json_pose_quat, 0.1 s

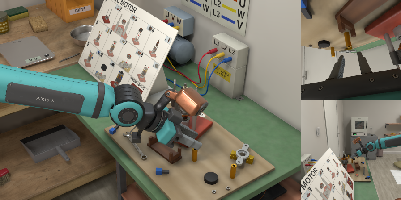R 656 -156 87, 78 -20 -59, 25 97 0, 34. Camera 175 -961 853, 33 76 -56, 92 -40 0
{"arm": {"position": [0.656, -0.156, 0.087], "rotation": [0.447, 0.112, 0.886, -0.057], "gripper": 0.034}}

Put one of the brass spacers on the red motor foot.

{"arm": {"rotation": [0.448, 0.112, 0.885, -0.059]}}
